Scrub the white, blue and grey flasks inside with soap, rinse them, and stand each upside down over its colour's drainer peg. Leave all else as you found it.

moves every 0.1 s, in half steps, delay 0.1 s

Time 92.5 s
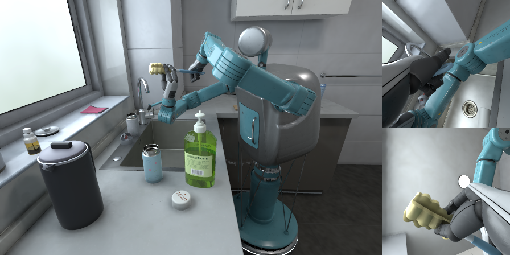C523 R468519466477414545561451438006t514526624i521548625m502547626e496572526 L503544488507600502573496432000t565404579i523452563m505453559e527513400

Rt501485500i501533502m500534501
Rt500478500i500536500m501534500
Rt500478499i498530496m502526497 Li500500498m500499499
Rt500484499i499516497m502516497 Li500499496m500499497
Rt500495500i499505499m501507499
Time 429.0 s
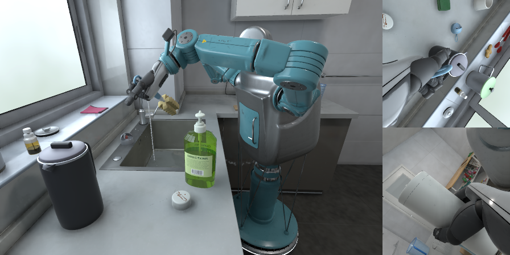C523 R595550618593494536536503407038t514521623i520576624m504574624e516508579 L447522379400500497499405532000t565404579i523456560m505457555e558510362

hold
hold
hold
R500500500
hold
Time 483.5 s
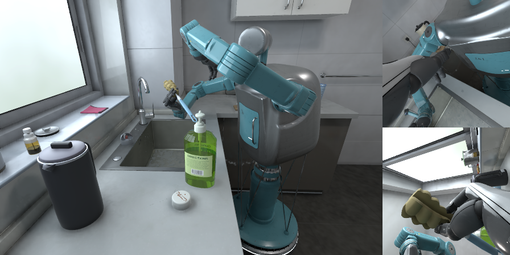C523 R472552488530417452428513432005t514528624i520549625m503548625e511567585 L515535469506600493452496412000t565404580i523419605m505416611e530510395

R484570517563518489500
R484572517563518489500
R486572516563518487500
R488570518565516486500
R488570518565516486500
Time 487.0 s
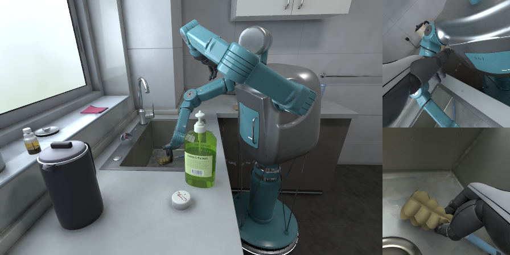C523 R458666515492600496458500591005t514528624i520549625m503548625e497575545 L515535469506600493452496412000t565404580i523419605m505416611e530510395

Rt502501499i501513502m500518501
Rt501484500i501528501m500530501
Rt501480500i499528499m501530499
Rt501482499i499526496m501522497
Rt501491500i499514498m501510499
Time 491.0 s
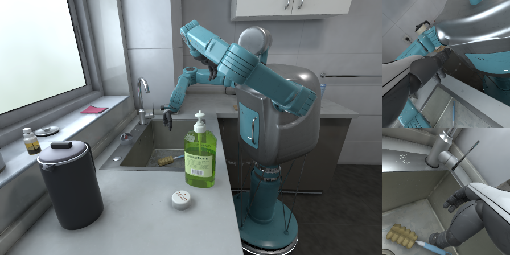C523 R459607515493600495458501591061t515509624i521584625m504585625e494540561 L515535469506600493452496412000t565404580i523419605m505416611e530510395

R500492500e499492498
hold
hold
hold
hold
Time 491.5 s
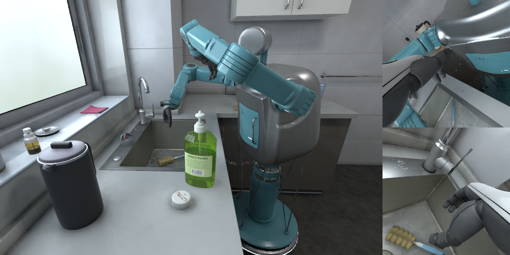C523 R460603515493600495458501591061t515509624i521584625m504585625e495536561 L515535469506600493452496412000t565404580i523419605m505416611e530510395

hold
hold
hold
hold
hold
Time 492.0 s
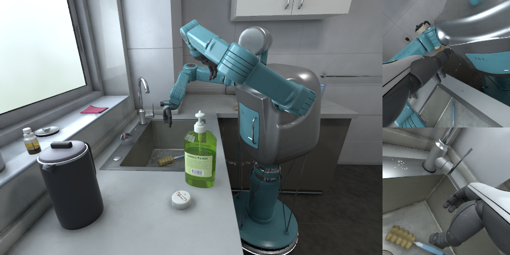C523 R460603515493600495458501591061t515509624i521584625m504585625e495536561 L515535469506600492452496412000t565404580i523419605m505416611e530510395

hold
hold
hold
hold
hold
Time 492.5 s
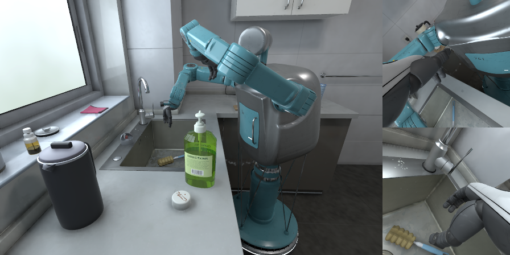C523 R460603515493600495458501591061t515509624i521584625m504585625e495536561 L515535469506600492452496412000t565404580i523419605m505416611e530510395

hold
hold
hold
hold
hold
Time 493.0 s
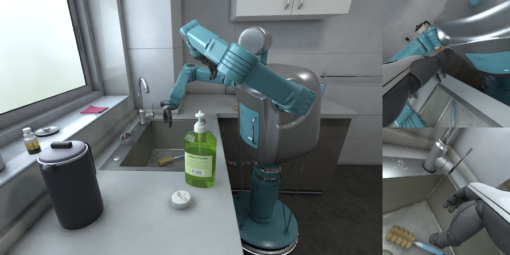C523 R460603515493600495458501591061t515509624i521584625m504585625e495536561 L515535469506600492452496412000t565404580i523419605m505416611e530510395

done
